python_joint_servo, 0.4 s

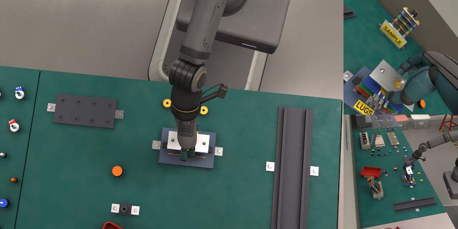R joints -30 5 -33 113 24 28 -28, 508 28 114, 1 5 -100, 99 16 1, 39, tips 13 13 104, 18 64 105, 3 65 105. Torso joints 429. Base. Camera 703 50 1344, -20 -6 -98, -27 96 -1
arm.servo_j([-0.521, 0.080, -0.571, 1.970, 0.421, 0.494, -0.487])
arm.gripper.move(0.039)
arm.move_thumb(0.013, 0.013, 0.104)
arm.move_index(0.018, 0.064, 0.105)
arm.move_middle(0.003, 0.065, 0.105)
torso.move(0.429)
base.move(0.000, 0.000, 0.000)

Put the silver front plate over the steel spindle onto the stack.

arm.servo_j([-0.512, 0.091, -0.566, 1.984, 0.452, 0.474, -0.519])
arm.gripper.move(0.024)
arm.move_thumb(0.014, 0.025, 0.103)
arm.move_index(0.018, 0.056, 0.104)
arm.move_middle(0.003, 0.061, 0.105)
